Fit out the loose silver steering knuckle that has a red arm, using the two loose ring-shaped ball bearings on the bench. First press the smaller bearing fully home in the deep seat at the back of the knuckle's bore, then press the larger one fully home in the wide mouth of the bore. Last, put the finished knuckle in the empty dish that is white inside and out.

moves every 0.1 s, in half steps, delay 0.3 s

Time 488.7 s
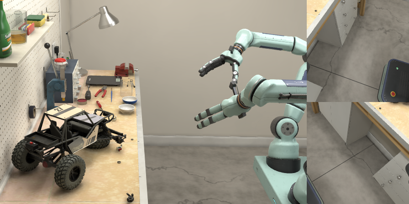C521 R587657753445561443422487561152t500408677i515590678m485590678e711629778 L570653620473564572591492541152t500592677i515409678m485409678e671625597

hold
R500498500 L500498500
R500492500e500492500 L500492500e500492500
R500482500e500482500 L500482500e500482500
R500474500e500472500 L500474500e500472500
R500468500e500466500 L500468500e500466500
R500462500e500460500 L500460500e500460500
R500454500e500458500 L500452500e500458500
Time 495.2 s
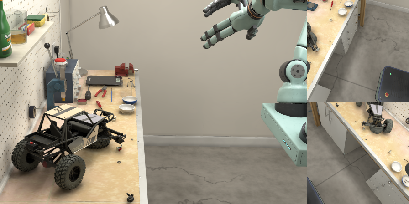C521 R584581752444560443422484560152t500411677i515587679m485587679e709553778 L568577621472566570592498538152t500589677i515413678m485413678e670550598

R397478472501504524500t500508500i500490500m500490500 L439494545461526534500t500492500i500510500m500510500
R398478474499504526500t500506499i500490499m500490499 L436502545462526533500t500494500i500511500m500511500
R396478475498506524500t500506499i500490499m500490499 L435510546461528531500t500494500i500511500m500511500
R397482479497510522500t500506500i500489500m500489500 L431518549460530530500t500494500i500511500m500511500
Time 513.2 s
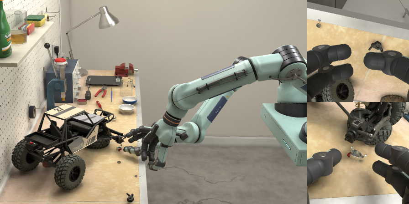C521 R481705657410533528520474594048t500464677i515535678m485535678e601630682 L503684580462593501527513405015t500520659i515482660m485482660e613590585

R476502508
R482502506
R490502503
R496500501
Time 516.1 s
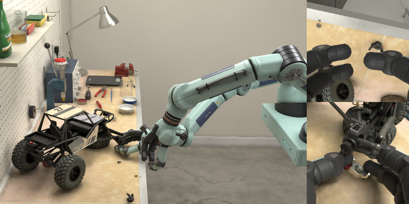C521 R473707660410533530521473594014t500482675i515516676m485520678e597639685 L503684580462593501527513405015t500520659i515482660m485482660e613590585

R506502501500498500500m500495498
R513502500t500502500i500501501m500496499
R524500502500496500500t500500501i500502501
R532500503500494500500m500497499
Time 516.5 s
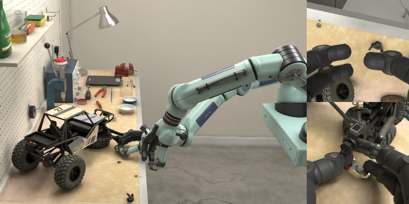C521 R473707660410533529521473594013t500482675i515515676m485520678e597639685 L503684580462593501527513405015t500520659i515482660m485482660e613590585

R536500505500494500500i500502500m500497499
R538502504499494498500t500500499m500498499
R536500505499494498500
R536500501500492500500i500501501
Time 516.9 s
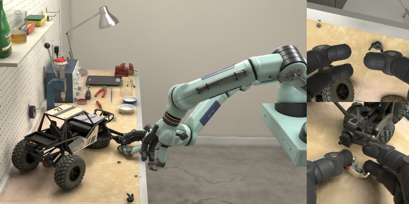C521 R478707660409532526518473595015t500480676i515516677m485520678e600629683 L503684580462593501527513405015t500520659i515482660m485482660e613590585

R530500493500486497500t500502500
R524498482499476496500t500504499i500498500m500496499
R514498475498470494500t500507498i500496498m500493498e513462500
R509500468500466493500t500504499i500497499m500494499
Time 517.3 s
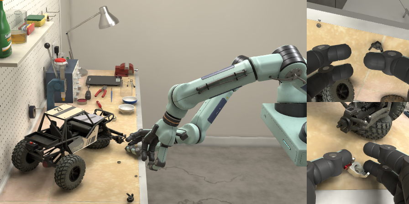C521 R486707660408533520511474596017t500479676i515518678m485520678e604621681 L503684580462593502527513405015t500520659i515482660m485482660e613590585

R505500466499464496500t500501500i500499500m500496499
R505500469500464500500t500495502i500505501m500503501
R505500469500462503500e458484561
R504500472500466503500i500504501m500504501e451490571
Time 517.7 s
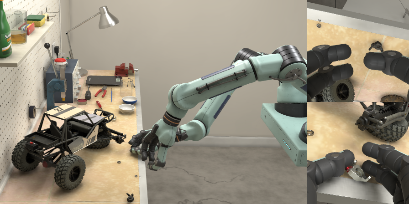C521 R489707654407537499488474596008t500484675i515515677m485515677e604613684 L503684580462593502527513405015t500520659i515482660m485482660e613590585

R499498486498480501500 L500500500
hold
hold
R500498500
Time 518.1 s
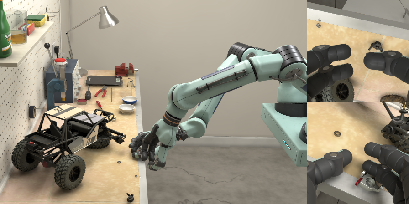C521 R490707647410536477466474590017t500480677i515519678m485519678e597611694 L503684581462593501527513405015t500520659i515482660m485482660e613590585

hold
Rt500498500i500502500m500502500
R500496500t500494500i500505500m500506500
R500488500t500491500i500508500m500509500
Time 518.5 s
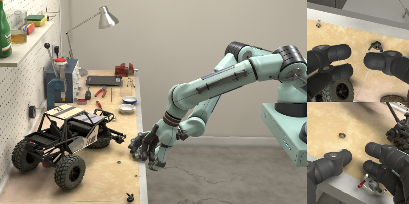C521 R490707647410536475465474590017t500480677i515520678m485519678e597611695 L503684580462593501527513405015t500520659i515482660m485482660e613590585

R502478503501504494500t500489500i500510500m500511500
R504470505500508487500t500491500i500509500m500509500
R506468505499514478500
R507474510500520473500
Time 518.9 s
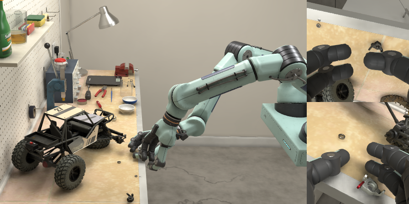C521 R490705647410536476465474590030t500473677i515525678m485526678e598609695 L503684580462593501527513405015t500520659i515482660m485482660e613590585

R508482507499518476500e548474457
R507490502500512483500e543492453
R505498504502510489500e540504450
R504500505502510489500
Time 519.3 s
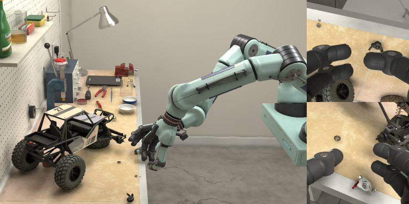C521 R492700649415551486472480594045t500466677i515533678m485533678e605601690 L503684580462593501527513405015t500520659i515482660m485482660e613590585

R502496499500510490500
R502496496500508493500e500498503
R503496500500508493500e464482549
R500494510500510490500e459482555
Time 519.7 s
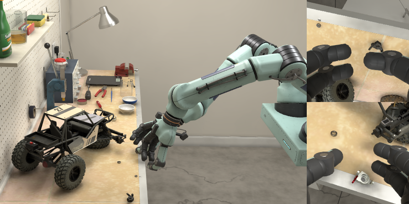C521 R492699650419558491477482596045t500466677i515533678m485533678e613603680 L503684580462593501527513405015t500520659i515482660m485482660e613590585

R504496505502510489500e470492540
R507498502502514486500
R508502507503520480500
R507502512502522479500
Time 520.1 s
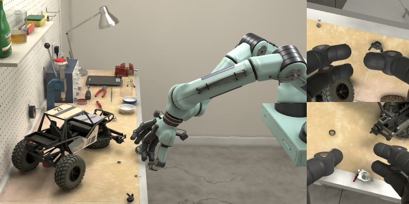C521 R493698650423563497483484597045t500466677i515533678m485533678e607600689 L503684581462593501527513405015t500520659i515482660m485482660e613590585

R510504513503522480500
R512508509504520485500
R510508507505518486500
R504512509504516489500
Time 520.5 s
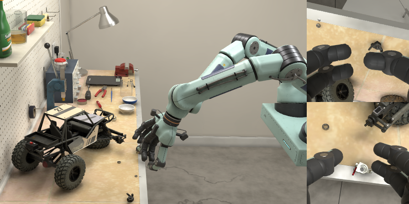C521 R495699652431572507494484598045t500466677i515533678m485533678e600603695 L503684580462593501527513405015t500520659i515482660m485482660e613590585

R496516511502512493500
R490520507501506494500
R485522506
R486520505500500500500
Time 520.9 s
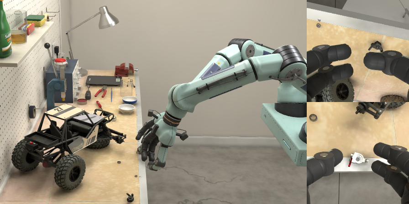C521 R496702654441578518505481598045t500466677i515533678m485533678e598609694 L503684580462593501527513405015t500520659i515482660m485482660e613590585

R490514503
R494506499
hold
hold
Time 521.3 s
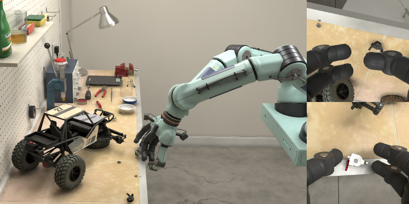C521 R494706655442579519506481598045t500466677i515533678m485533678e596614695 L503684580462593501527513405015t500520659i515482660m485482660e613590585

Ri500499500
R500502503t500501500m500499500
R500502503500502500500t500505499i500496499m500496499
Rt500509498i500494499m500493499
Rt500512497i500491498m500491498
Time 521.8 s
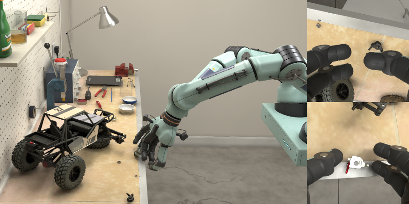C521 R493706655441579519506481598044t500466677i515532678m485533678e596615695 L503684580462593501527513405015t500520659i515482660m485482660e613590585

Rt500510497i500491498m500492498
Rt500508498i500492498m500492498
hold
Rt500506499i500497500m500491498
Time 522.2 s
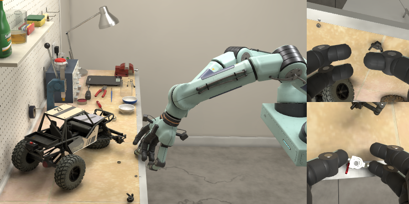C521 R493707655442579519507481598027t500476674i515524676m485527677e595615694 L503684580462593501527513405015t500520659i515482660m485482660e613590585

Rt500506499i500498500
Ri500498500m500490498
Rt500507498i500498500m500489498
Ri500498500
Rt500508498
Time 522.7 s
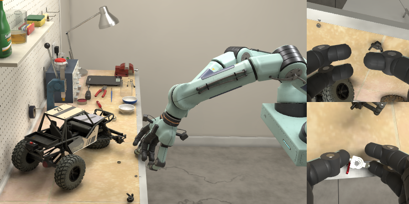C521 R493707655442579519507481598023t500477675i515519675m485527677e596615694 L503684580462593501527513405015t500520659i515482660m485482660e613590585

Ri500498500m500488497
hold
R500498500
R500494497500496500500
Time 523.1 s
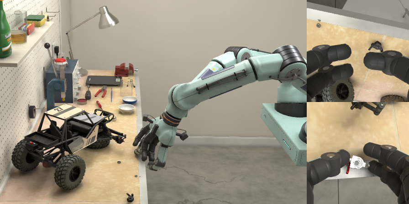C521 R493707655442579519507481598022t500477675i515517675m485527678e596615694 L503684580462593501527513405015t500520659i515482660m485482660e613590585

R502490489499484498500
R501488482499472496500
R501488472500460497500
R500488463499450498500
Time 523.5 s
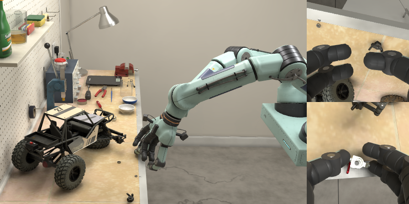C521 R493706655441579518504481598021t500477675i515516675m485527678e595613696 L503684580462593501527513405015t500520659i515482660m485482660e613590585

R501490457497444500500t500508498i500499500m500487497
R500492460498442501500
R497498460500444500500
R496502461500448497500t500509497i500499500m500486496
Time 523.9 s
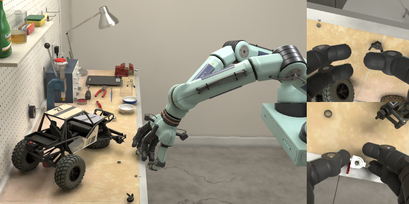C521 R493703647440580499473481594021t500477675i515516675m485527678e593608704 L503684580462593502527513405015t500520659i515482660m485482660e613590585

R494504462500450497500
R495504464499452498500
R494504465497452500500
R494508465494454502500
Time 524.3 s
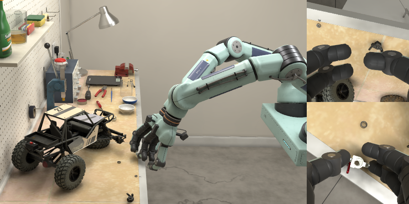C521 R493703638446581477438481576021t500477676i515515675m485527679e586613714 L503684580462593501527513405015t500520659i515482660m485482660e613590585

R494510472495462504500
R495512484495476504500
R498510491497486502500
R500508497
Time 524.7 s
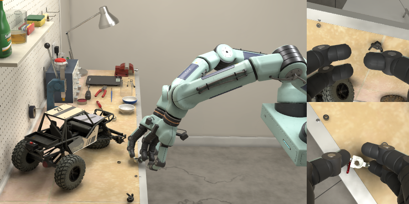C521 R492705630457580459416481551020t500477676i515514675m485527679e581627721 L503684580462593501527513405015t500520659i515482660m485482660e613590585

R502506499
hold
hold
hold
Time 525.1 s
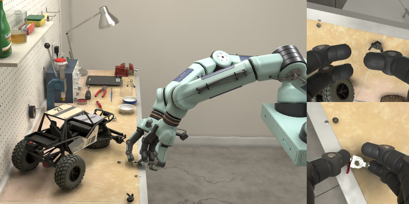C521 R492706628459579454412481544020t500477676i515514675m485527679e581630722 L503684580462593501527513405015t500520659i515482660m485482660e613590585

Rt500505499m500491498
Rt500501500m500498500
Rt500499500i500501500m500501500
hold
